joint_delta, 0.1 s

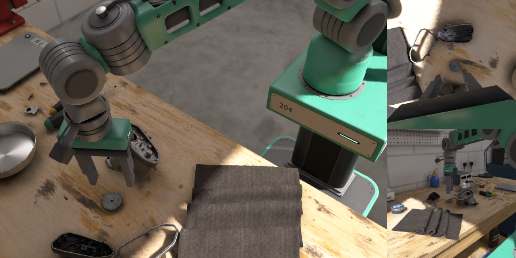R joints 18 34 14 58 -1 74 -51, 624 -182 84, -1 1 -100, 56 -83 -1, 60. Torso joints 482. Camera 832 215 682, -50 -44 -75, -63 77 -3

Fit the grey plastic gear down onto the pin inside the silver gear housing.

R499521506491513472479500
